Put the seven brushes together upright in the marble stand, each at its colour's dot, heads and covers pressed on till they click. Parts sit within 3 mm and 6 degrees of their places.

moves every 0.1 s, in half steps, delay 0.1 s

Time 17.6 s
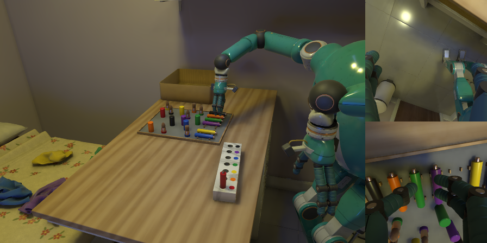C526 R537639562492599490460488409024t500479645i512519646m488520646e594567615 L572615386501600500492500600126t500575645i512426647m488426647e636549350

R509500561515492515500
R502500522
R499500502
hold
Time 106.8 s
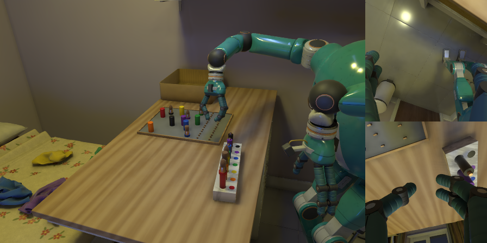C526 R524623512489595471584493446028t500477645i512522646m488522646e569564592 L572615386501600500492500600126t500575645i512426647m488426647e636549350

R491516604512500495500e534492538
R489516603512500495500
R490518605512500495500
R490518605513500498500
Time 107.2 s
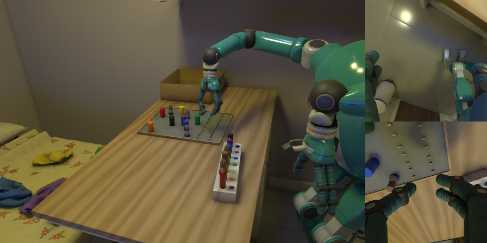C526 R521628538494598480583494445028t500477645i512522646m488522646e578563602 L572615386501600500492500600126t500575645i512426647m488426647e636549350

R491518604513500498500
R489516603512500495500
R491518604512502495500e518494514
R491518604512502495500
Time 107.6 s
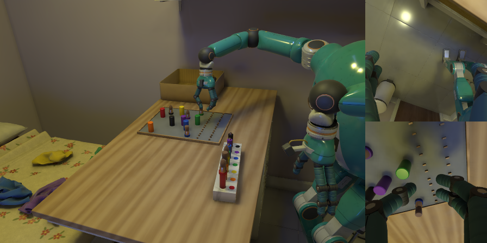C526 R519631561496599489583497445028t500477645i512522646m488522646e583563607 L572615386501600500492500600126t500575645i512426647m488426647e636549350

R491516604513500498500
R490520605514500496500
R488514595511500497500
R494510558506500497500
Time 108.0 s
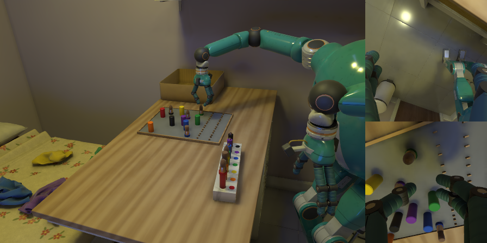C526 R517635581499600497583499444028t500477645i512522646m488522646e586563609 L572615386501600500492500600126t500575645i512426647m488426647e636549350

R499504520
R500500500502500501500
hold
R500500500
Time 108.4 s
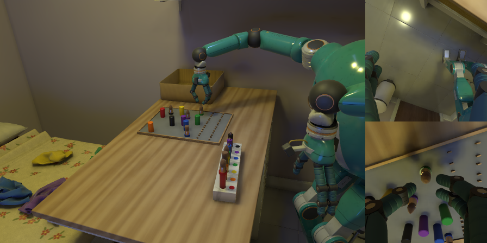C526 R516636589500600500583500444028t500477645i512522646m488522646e586564610 L572615386501600500492500600126t500575645i512426647m488426647e636549350

R499502502
R497514501t500504499i500497499m500497499
R496528500t500501500i500498500m500499500
R497542501t500505499i500496499m500496499
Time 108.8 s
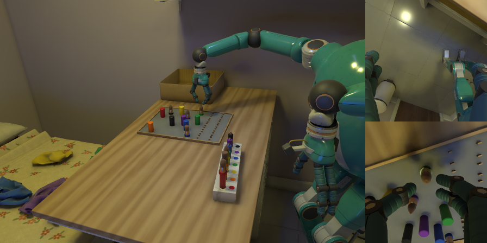C526 R516637589500600500583500444027t500478645i512522646m488521646e586565609 L572615386501600500492500600126t500575645i512426647m488426647e636549350

R497550501t500499500i500501500m500501500
R499546502i500501501m500500501e493512496
R500534500t500498501i500501501m500501501
R500516500
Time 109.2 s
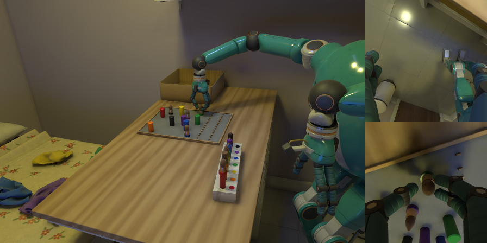C526 R515647589500600500583500444024t500479645i512520646m488520646e584568608 L572615386501600500492500600126t500575645i512426647m488426647e636549350

R500504500
hold
hold
Rt500505500i500495500m500495500
R500502500
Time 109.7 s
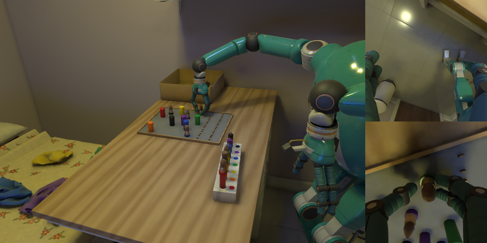C526 R515649589500600500583500444025t500478646i512520647m488520647e584569608 L572615386501600500492500600126t500575645i512426647m488426647e636550350

Rt500505500i500495500m500495500
R500494500t500505500i500494500m500494500
R499462497t500505500i500495500m500495500
R501430489t500501499i500499499m500499499
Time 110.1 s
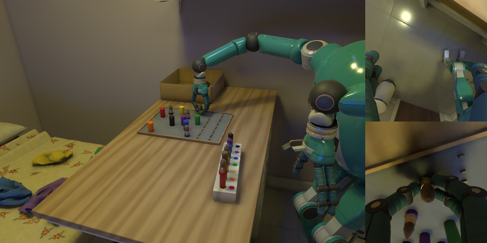C526 R515648589500600500583500444014t500484646i512515647m488515647e584568609 L572615386501600500492500600126t500575645i512426647m488426647e636550350

R505430460500498500500t500514493i500489495m500489495
R509448428501496498500t500526485i500480490m500480490
R512466405499496497500t500533480i500474487m500474487
R512476396499496497500t500533479i500473486m500474486e475492478
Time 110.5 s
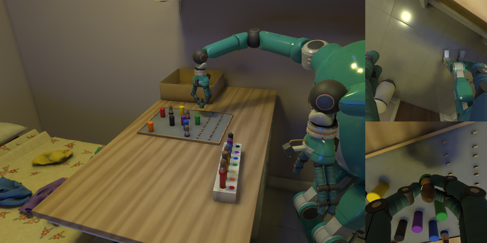C526 R517635578500600500584500445010t500486644i512513646m488513646e583564607 L572615386501600500492500600126t500575645i512426647m488426647e636550350

R513480394499496497500t500532480m500473486e467488469
R511482393499496497500
R513482394499496497500i500472486
R513482394498496499500
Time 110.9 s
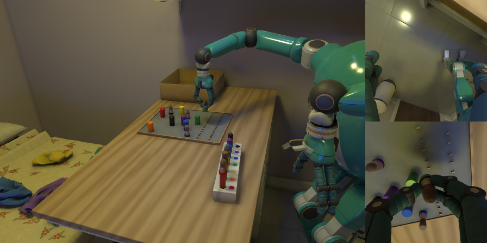C526 R519631558502600500585498448009t500487644i512513646m488513646e577562602 L572615386501600500492500600126t500575645i512426647m488426647e636549350

R514480392498496499500
R513480394499496497500
R513482394499494497500e457494439
R512482396e461490437
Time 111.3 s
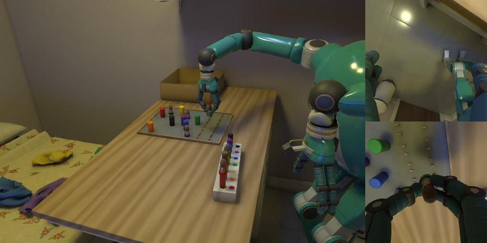C526 R523627534503600499587497450009t500487644i512513646m488513646e569563592 L572615386501600500492500600126t500575645i512426647m488426647e636549350

R513480394498496499500e462494430
R514480392496496498500e463496424
R513482394496496498500e467496421
R512482396498496499500e471494417
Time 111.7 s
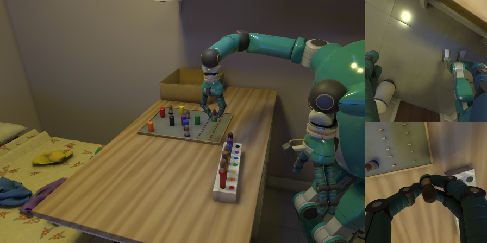C526 R525622511504600498588495453009t500487644i512513646m488513646e560561576 L572615386501600500492500600126t500575645i512426647m488426647e636549350

R513480394498494499500
R513480394
R513482394498496499500
R515482395498496499500
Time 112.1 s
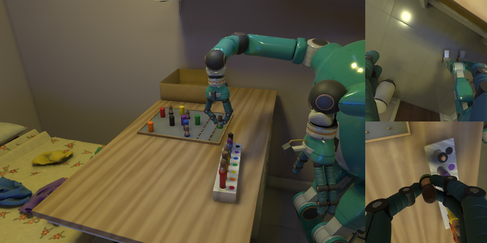C526 R528618488505600497590494456009t500487644i512513646m488513646e555560557 L572615386501600500492500600126t500575645i512426647m488426647e636549350

R515482395498496499500e499486400
R513482403498496499500
R508488438
R504498480500498500500
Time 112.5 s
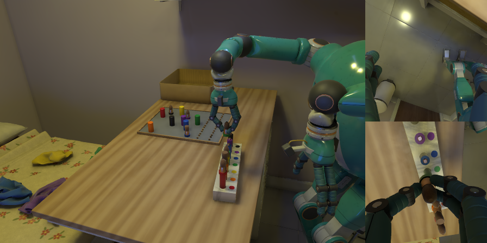C526 R531614465507600497591493459009t500487644i512513646m488513646e555558536 L572615386501600500492500600126t500575645i512426647m488426647e636549350

R500500500
hold
R499504502
R496526500
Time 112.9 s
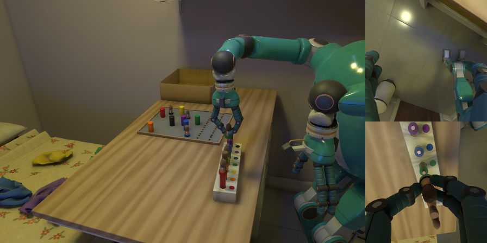C526 R532614463507600497591493460009t500487644i512513646m488513646e555558533 L572615386501600500492500600126t500575645i512426647m488426647e636549350

R493550501501500498500
R496558500
R500550500t500531481i500472485
R500536500
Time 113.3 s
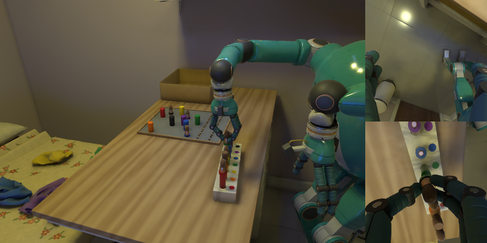C526 R531624463508600497591492460009t500487644i512513646m488513646e554565533 L572615386501600500492500600126t500575645i512426647m488426647e636549350

R500524500
R500520500
R500526500
R499532502
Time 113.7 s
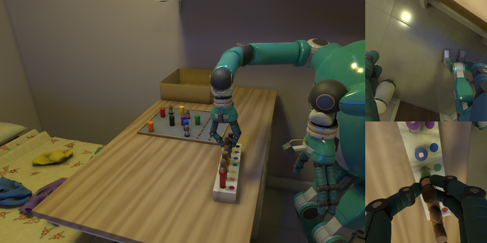C526 R531627462507600497591492460009t500487644i512513646m488513646e554567533 L572615386501600500492500600126t500575645i512426647m488426647e636549350

R499538502t500532480i500473486
R501532503
hold
hold
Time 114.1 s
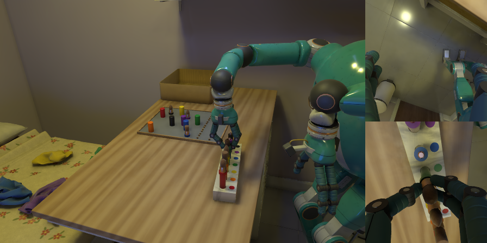C526 R531629462507600496591492460008t500488643i512513645m488513646e554568533 L572615386501600500492500600126t500575645i512426647m488426647e636549350

hold
R499524502t500524487i500479491m500479491
R499516502t500509497i500492498m500492498e501498498
R501508503t500499500i500501500m500501500
R501502503t500498500i500502500m500502500
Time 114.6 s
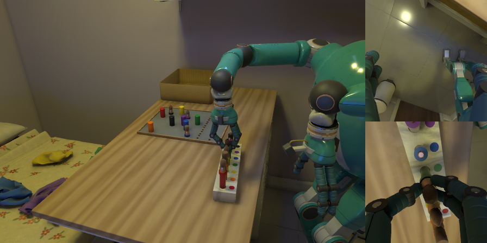C526 R531629462507600497591492460010t500487644i512514646m488514646e554567533 L572615386501600500492500600126t500575645i512426647m488426647e636549350

R499502502t500497500i500503500m500502500
Rt500497500i500503500m500503500
Rt500494501i500505500m500506500
Rt500494501
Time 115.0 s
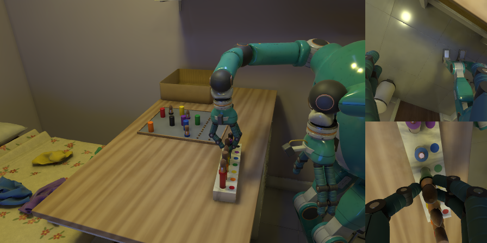C526 R531629462508600497591492460016t500484644i512517646m488517646e554567533 L572615386501600500492500600126t500575645i512426647m488426647e636549350

Rt500495501
Ri500501501
R500492500t500498501i500501501m500501501
R500458500
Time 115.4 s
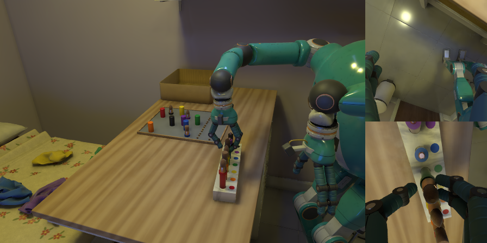C526 R531629463507600497591492460026t500478645i512521646m488522646e554567533 L572615386501600500492500600126t500575645i512426647m488426647e636549350

R500420500
R501404503
R497408510
R480440542e503462529
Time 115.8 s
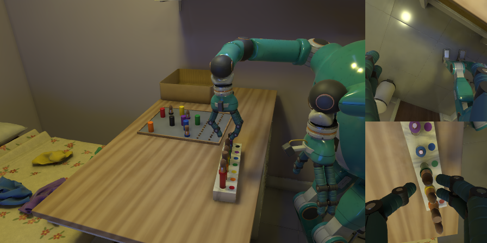C526 R531615463507600497591492460028t500477646i512522647m488522647e555560533 L572615386501600500492500600126t500575645i512426647m488426647e636549350

R462476577501502503500
R452502595
R452516599501500503500
R453526597
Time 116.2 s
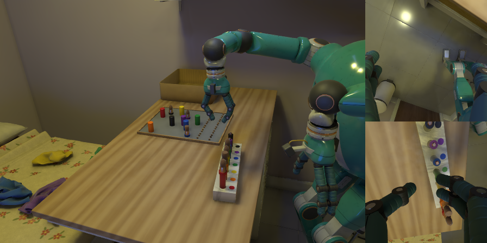C526 R522607479506600497591494459028t500477646i512522647m488522647e555556548 L572615386501600500492500600126t500575645i512426647m488426647e636549350

R453532593502500501500
R454538591503500504500e506514557
R456542592e507514556
R456546592501500503500e509520552
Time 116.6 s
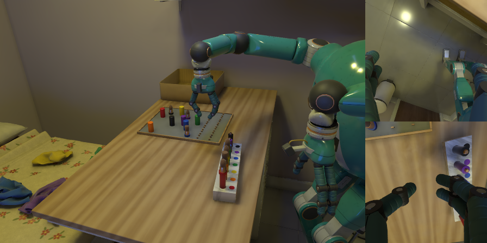C526 R512615500503600499591496459028t500477646i512522647m488522647e556560561 L572615386501600500492500600126t500575645i512426647m488426647e636549350

R458552589501500503500e506526544
R457554586e507526538
R461564583501500503500e508532536
R460562581503500504500e507530526
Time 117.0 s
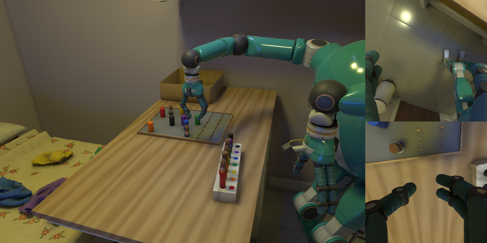C526 R504625517502600499591498459028t500477646i512522647m488522647e557564568 L572615386501600500492500600126t500575645i512426647m488426647e636549350

R463560575503500504500e505530521
R478536545
R493514517
hold
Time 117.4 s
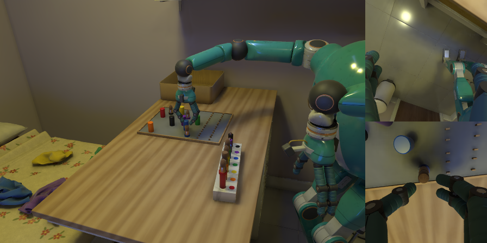C526 R497636532500600500591500459028t500477646i512522647m488522647e558570573 L572615386501600500492500600126t500575645i512426647m488426647e636550350

hold
R497514501t500501500i500499500m500499500
R495528504t500504499i500496499m500496499
R495542504t500501500i500499500m500499500
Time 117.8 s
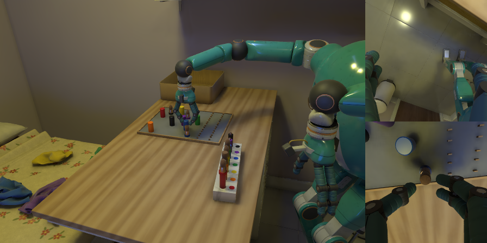C526 R496637532500600500591500459028t500477646i512522647m488522647e558571573 L572615386501600500492500600126t500575645i512426647m488426647e636550350

R497550501m500499500
R500548500
R500536500
R500520500
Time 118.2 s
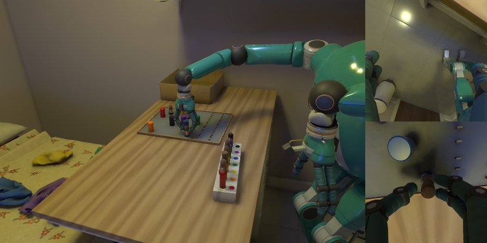C526 R496647533500600500591500459025t500479645i512520647m488520647e558576572 L572615386501600500492500600126t500575645i512426647m488426647e636550350

hold
hold
hold
Rt500505500i500495500m500495500
R500502500
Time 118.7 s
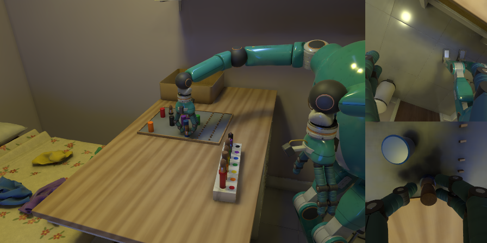C526 R496649533500600500591500459025t500478645i512520647m488520647e558578572 L572615386501600500492500600126t500575645i512426647m488426647e636550350

Rt500505500i500494500m500495500
R500496500t500505500i500494500m500494500
R500466500t500505500i500494500m500495500
R503434495t500501500i500499500m500499500e502462505
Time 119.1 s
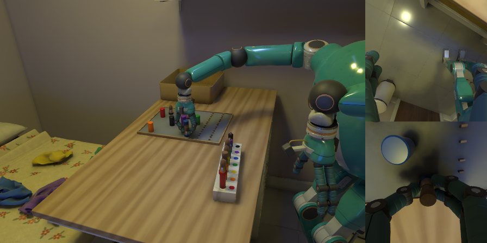C526 R496649533500600500591500459014t500484646i512515647m488515647e558576572 L572615386501600500492500600126t500575645i512426647m488426647e636550350

R516426474t500514493i500489495m500490495e501456503
R532440451499500497500t500526486i500480490m500480490e500464496
R543456432t500530482i500476488m500476488
R545462422499500497500t500530482i500475487m500476488
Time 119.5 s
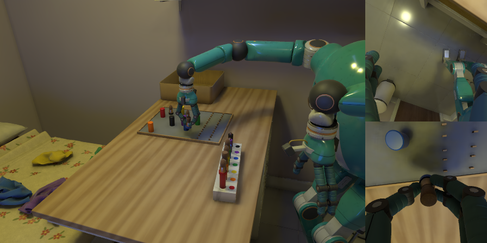C526 R500636527501600500591499459010t500486645i512513647m488513646e558570572 L572615386501600500492500600126t500575645i512426647m488426647e636549350

R549470420t500531480i500474486m500474486
R549468420499500497500t500532480i500473485m500473486
R551470421497500496500
R552470419e489480460
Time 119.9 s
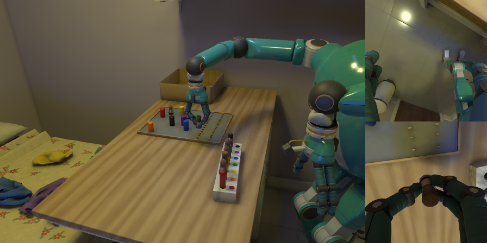C526 R510628510502600499591498459009t500487644i512513646m488513646e557566568 L572615386501600500492500600126t500575645i512426647m488426647e636549350

R550470418499500497500
R549468420499500497500
R552468419497498496500
R551470421498498495500
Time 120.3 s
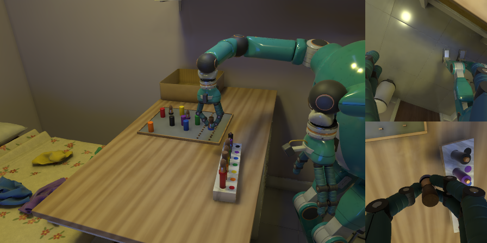C526 R523621490504600498591495460009t500487644i512513646m488513646e554562556 L572615386501600500492500600126t500575645i512426647m488426647e636549350

R549470420e497480442
R546472425499500497500
R529482454
R510494485
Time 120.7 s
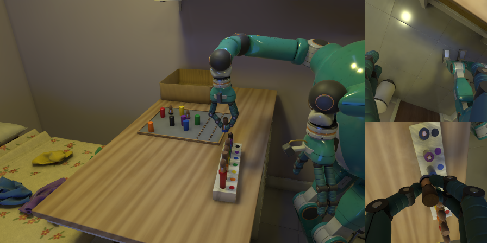C526 R532615475506600498591493460009t500487644i512513646m488513646e554559547 L572615386501600500492500600126t500575645i512426647m488426647e636550350

hold
hold
hold
hold
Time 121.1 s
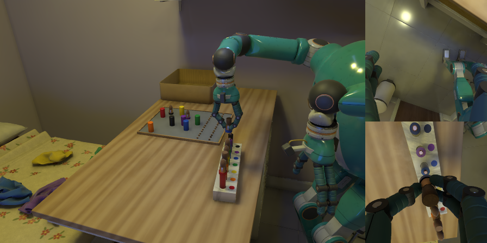C526 R534614473507600497591493460009t500487644i512513646m488513646e554559545 L572615386501600500492500600126t500575645i512426647m488426647e636550350

R500526500
R501552498
R501558498498500499500
R500546500
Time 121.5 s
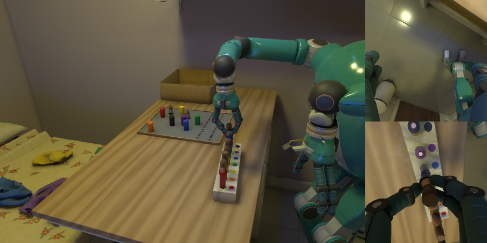C526 R534623473507600497591492460009t500487644i512513646m488513646e553564545 L572615386501600500492500600126t500575645i512426647m488426647e636550350

R500536500
R502526501
R500520500
R499526502
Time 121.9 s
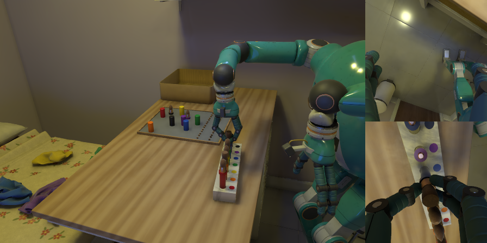C526 R534627473507600496591492460009t500487644i512513646m488513646e553566546 L572615386501600500492500600126t500575645i512426647m488426647e636549350

R499532502e500508500
R501536503
R501530503502502501500
R501530503
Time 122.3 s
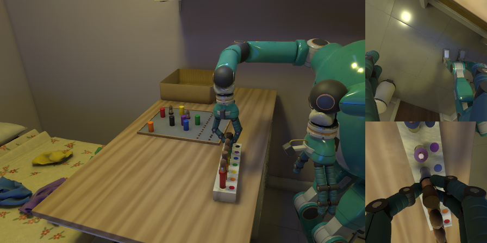C526 R534629473506600495591492460008t500488643i512513646m488513646e553567546 L572615386501600500492500600126t500575645i512426647m488426647e636549350

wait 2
R501522503t500517492i500485494m500485494
R501516503t500499500i500499500m500499500
R501508503t500498500i500501500m500501500
R501502503t500498500i500502500m500502500
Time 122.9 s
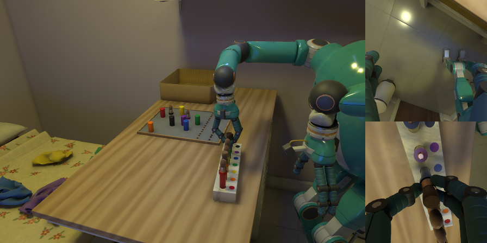C526 R534629473506600496591493460010t500487643i512514646m488514646e553567546 L572615386501600500492500600126t500575645i512426647m488426647e636549350

R499500502t500497500i500503500m500503500
Rt500495500i500505500m500506500
Rt500493501i500506500m500507500
Rt500495502i500505501m500505501
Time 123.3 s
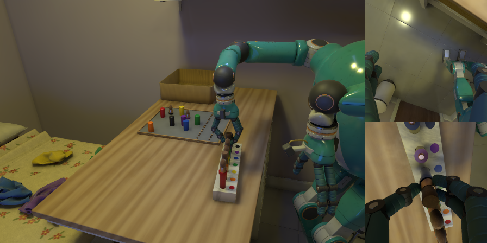C526 R534629473506600496591493459018t500483644i512517646m488517646e553567546 L572615386501600500492500600126t500575645i512426647m488426647e636549350

Ri500502501m500502501
R500494500t500498501i500501501
R500460500
R500422500
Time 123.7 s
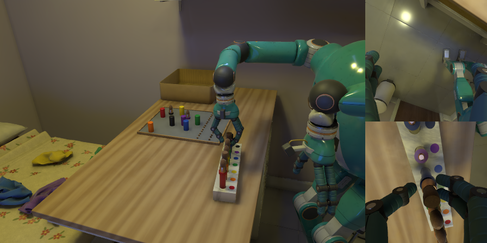C526 R534629473506600496591493460027t500478645i512522647m488522647e553566546 L572615386501600500492500600126t500575645i512426647m488426647e636549350

R500404500
R499410506501498498500e508452502
R488438539e507464529
R474470575500496500500e507484560
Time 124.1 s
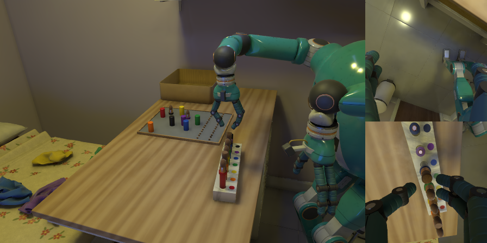C526 R534610474506600497591493460028t500477645i512522647m488522647e554557546 L572615386501600500492500600126t500575645i512426647m488426647e636549350

R468494596499496502500e509498577
R467504600501496503500
R467508602502496501500
R467514602502494501500
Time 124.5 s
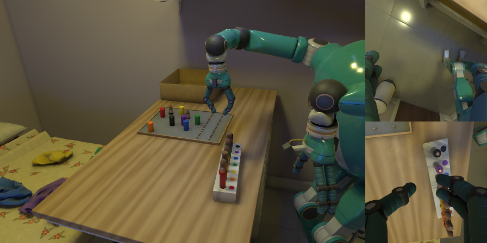C526 R527607495505600497593494463028t500477645i512522647m488522647e557556565 L572615386501600500492500600126t500575645i512426647m488426647e636549350

R466518599
R466522599501496503500e522506561
R466526599501496503500e524504558
R468528599502494501500
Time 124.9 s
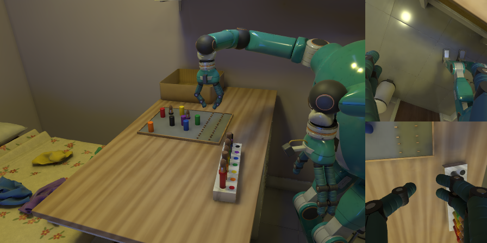C526 R519611517504600498594496466028t500477645i512522647m488522647e562558579 L572615386501600500492500600126t500575645i512426647m488426647e636549350

R468530599502494501500
R467528598501496503500
R467530598501496503500
R468534594501496503500
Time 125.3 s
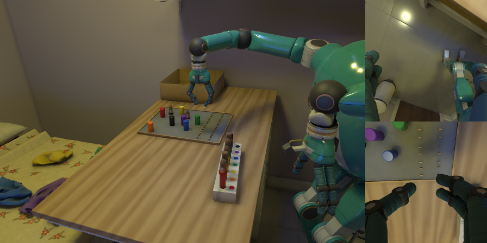C526 R513617536503600498595497469028t500477645i512522647m488522647e566561587 L572615386501600500492500600126t500575645i512426647m488426647e636549350

R469540592501496503500e516510526
R471544593501496503500
R469544592501496503500
R471548589501496503500
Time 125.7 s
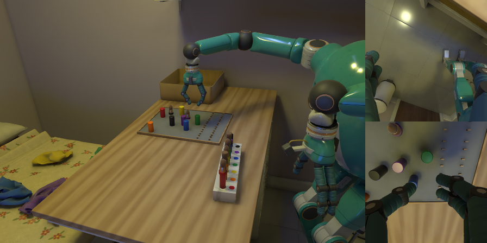C526 R506625557501600499596498472028t500477645i512522647m488522647e570564593 L572615386501600500492500600126t500575645i512426647m488426647e636549350

R470548591501496503500
R471544584501496503500
R484528552502496501500
hold
